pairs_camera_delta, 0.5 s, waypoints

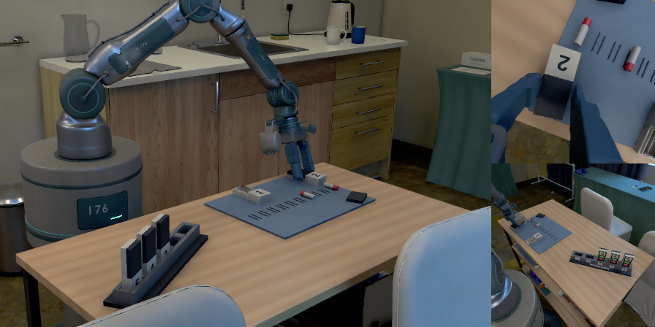R 161 34 2001, 20 98 9, -60 19 -78, 53. Base. Camera 697, 2 -95 -32

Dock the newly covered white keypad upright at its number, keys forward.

position x=+16 y=+5 z=-8 rotation rx=-12.6 ry=+6.1 rz=-22.3 | base forward=+0 left=+0 turn_left=+0.0
